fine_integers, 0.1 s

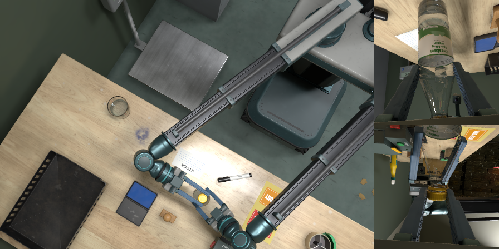R 818 -250 212, 4 96 -29, -100 5 2, 30. L 818 -249 127, -23 -73 -65, 96 -29 0, 56. Camera 797 -322 1401, -14 -8 -99, -51 86 0
81785,-25002,21162,-13780,14592,10398,3036,81815,-24944,12728,19859,14704,-9262,5624

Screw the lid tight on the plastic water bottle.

81759,-25018,21216,-12099,15577,9184,0,81854,-24946,12773,19783,14791,-9232,5076
